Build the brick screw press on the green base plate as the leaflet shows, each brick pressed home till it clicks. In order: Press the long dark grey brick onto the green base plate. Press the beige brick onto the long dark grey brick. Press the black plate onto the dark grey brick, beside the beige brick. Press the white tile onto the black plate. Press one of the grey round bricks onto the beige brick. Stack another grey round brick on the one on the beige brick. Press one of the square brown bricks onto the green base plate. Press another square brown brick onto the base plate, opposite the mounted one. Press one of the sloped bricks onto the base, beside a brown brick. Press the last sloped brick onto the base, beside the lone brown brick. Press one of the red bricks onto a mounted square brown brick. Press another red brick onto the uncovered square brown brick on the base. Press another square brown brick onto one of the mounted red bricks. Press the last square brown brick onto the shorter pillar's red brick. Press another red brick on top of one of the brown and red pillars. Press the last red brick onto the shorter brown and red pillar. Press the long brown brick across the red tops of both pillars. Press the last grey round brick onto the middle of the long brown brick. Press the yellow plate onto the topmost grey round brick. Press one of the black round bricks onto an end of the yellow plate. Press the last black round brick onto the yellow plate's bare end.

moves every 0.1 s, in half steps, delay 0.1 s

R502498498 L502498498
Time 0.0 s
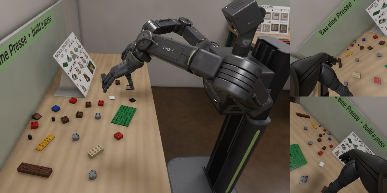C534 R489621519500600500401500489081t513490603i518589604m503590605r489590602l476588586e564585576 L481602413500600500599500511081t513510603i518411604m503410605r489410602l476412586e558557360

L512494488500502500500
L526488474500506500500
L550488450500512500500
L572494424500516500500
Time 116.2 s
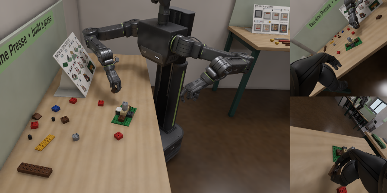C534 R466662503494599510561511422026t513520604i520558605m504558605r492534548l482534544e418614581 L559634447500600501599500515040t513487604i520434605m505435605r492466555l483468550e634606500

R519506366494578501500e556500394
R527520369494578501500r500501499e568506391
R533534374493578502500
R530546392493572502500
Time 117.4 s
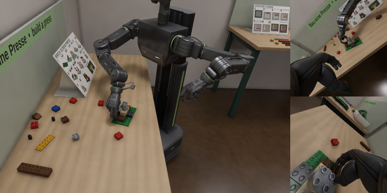C534 R472674462502600508477508403026t512520604i520558605m504558605r492536547l481535543e442620549 L560634447500600501599500515040t513487604i520434605m505435605r492466555l483468550e634606500

hold
hold
R502502501500500497500
R504506498501498496500
R505508496502498494500
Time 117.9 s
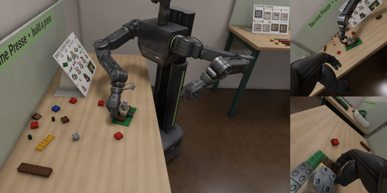C534 R472675462502600508477508403026t512520604i520558605m504558605r492536547l481535543e442620549 L560634447500600501599500515040t513487604i520434605m505435605r492466555l483468550e634606500

R505508496502496494500
R504506498
R502504501
R500506503
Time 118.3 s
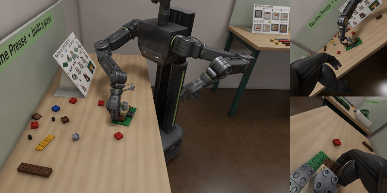C534 R473676461505599509479510403026t512520604i520558605m504558605r492536547l481535543e443621548 L560634447500600501599500515040t513487604i520434605m505435605r492466555l483468550e634606500

R500508503
R500510503
R500512503
R500518503 L499500502
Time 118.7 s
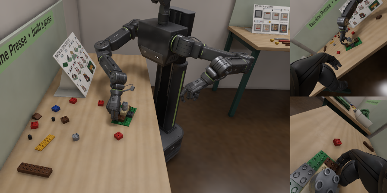C534 R473677461505599509479510403026t512519604i520558605m504558605r492536547l481535543e443622548 L560634448500600501599500515040t513487604i520434605m505435605r492466555l483468550e634606500

R500520503
hold
hold
hold
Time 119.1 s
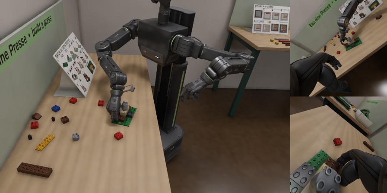C534 R473678461505600508479509403026t512519604i520558605m504557605r492536547l481535543e444622548 L560634448500600501599500515040t513487604i520434605m505435605r492466555l483468550e634606500

R500506503t502527491i498486496m501487496
R500500503t501509498i499495499m501496499
R500498503t500499500i500501500m499500500
Rt500499500i500501500m499501500
Rt500499500i500502500m499502500
Rt500499500i500503500m500503500
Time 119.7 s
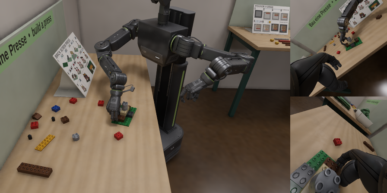C534 R473678461505599509479510403029t512517605i520559605m504558605r492536547l481535543e444622548 L559634447500600501599500515040t513487604i520434605m505435605r492466555l483468550e634606500

R499492504t500497500i500504500m500504500
R500484503t500496499i500502500m500502500
R498472499e498484496
R499468492e502478491
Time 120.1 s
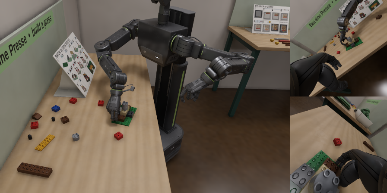C534 R473677461505599509479510403036t512514604i520563605m504562605r492536547l481535543e443622548 L559634447500600501599500515040t513487604i520434605m505435605r492466555l483468550e634606500

R497476478t501500500r500500501l500499502 Le502494501
R494490468t500502501m501500500r500499503l501498503
R495504471r500497504l501499505
R497512485t500502500r500499505l500500503
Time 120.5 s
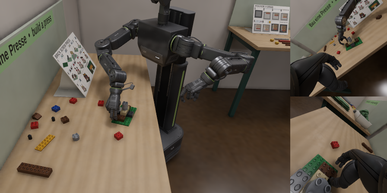C534 R473673458505599509479510403037t513513604i520562605m504562605r492535548l482534545e445619546 L559634447500600501599500515040t513487604i520434605m505435605r492466555l483468550e634605500

R498514496t500502500m501501500l500500502
R499514502r500500502l500500501
R500516503r500500502l500500501
R500516503l500500501
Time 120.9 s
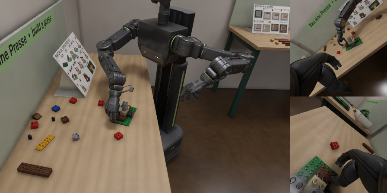C534 R472675456506599509479510403034t513516604i520562605m505563605r492534553l482533548e447620545 L559634447500600501599500515040t513487604i520434605m505435605r492466555l483468550e634605500

R500518503r500500502
R500520503l501499501
Rt501499501
hold
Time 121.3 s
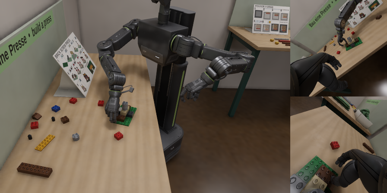C534 R473676456506599509479510403034t512516604i520562605m506563605r492534555l482533549e448620545 L560634448500600500599500515040t513487604i520434605m505435605r492466555l483468550e634605500

hold
R499506504t502498501
R499494504
R500486503t502498502
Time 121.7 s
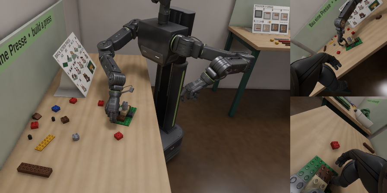C534 R473676456506599510479511403033t512517604i520562605m506563605r492534555l482532550e448620544 L560634448500600501599500515040t513487604i520434605m505435605r492466555l483468550e634605500

R498476506
R490460523t501498501
R475448546497502500500
R453446575497504500500t499501499e423470557
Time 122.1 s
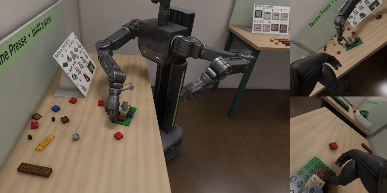C534 R472672457505599509479510403035t513515606i520562605m506563605r492534555l482532550e446619546 L560634447500600501599500515040t513487604i520434605m505435605r492466555l483468550e634605500

R433448594497506500500
R418454606
R412456611500506500500
R411460613500506500500
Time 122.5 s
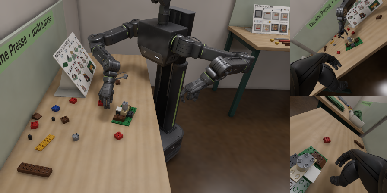C534 R461664472505600506476507403034t513516605i520562605m506563605r492534555l482532550e432615557 L559634447500600501599500515040t513487604i520434605m505435605r492466555l483468550e634605500

R410460615500506500500
R410462615502506501500e440474621
R410462615502506501500e449472625
R413462617502506501500e459470630
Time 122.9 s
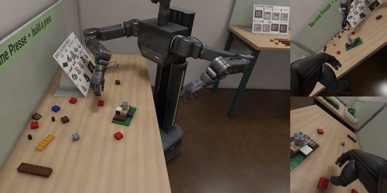C534 R446657490505600505472506404034t513516605i520562605m506563605r492534555l482532550e420612577 L559634447500600501599500515040t513487604i520434605m505435605r492466555l483468550e634605500

R416464619
R421464623500506500500
R424464626499506502500
R430464630499506502500
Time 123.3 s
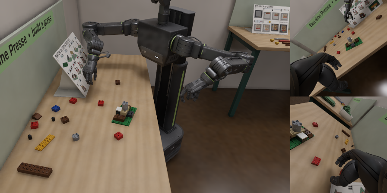C534 R433652509504600505469506405034t513516605i520562605m506563605r492534555l482532550e414608598 L559634447500600501599500515040t513487604i520434605m505435605r492466555l483468550e634605500

R436466633
R444466636502506501500
R450468638502506501500
R459468642500506500500
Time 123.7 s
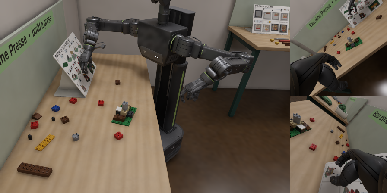C534 R422646530503600503466504406034t513516605i520562605m506563605r492534555l482532550e415605622 L559634447500600501599500515040t513487604i520434605m505435605r492466555l483468550e634605500

R466468643500506500500
R475470645500506500500
R482470645500506500500
R490472648499504502500
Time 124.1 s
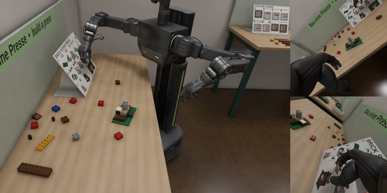C534 R417641553503600502463503407034t513516605i520562605m506563605r492534555l482532550e425602646 L559634448500600501599500515040t513487604i520434605m505435605r492466555l483468550e634605500

R497472649499504502500e617488623
R504474649502506501500
R508476647500506500500
R512478648500506500500
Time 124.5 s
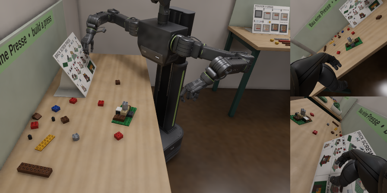C534 R416637577501600502460502408034t513516605i520562605m506563605r492534555l482532550e443599667 L559634448500600501599500515040t513487604i520434605m505435605r492466555l483468550e634605500

R515480648500506500500
R518482647500506500500e651516553
R518484647500506500500e642528538
R518488647e636528526
